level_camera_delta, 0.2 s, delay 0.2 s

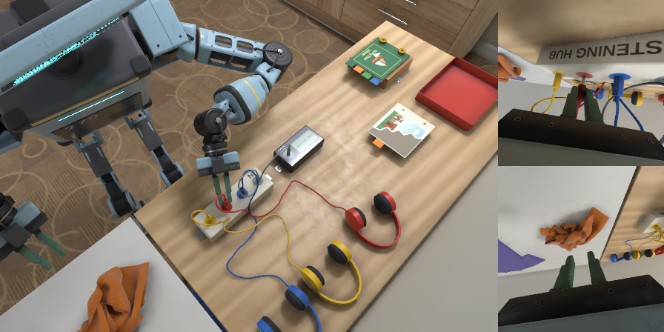R -440 701 188, 46 81 -35, 61 0 79, 25. L -86 821 375, 17 57 -81, 98 0 21, 13. Base. Camera 902, -2 86 50, 100 3 0

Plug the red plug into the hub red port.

R500500500 L500512499500500500487
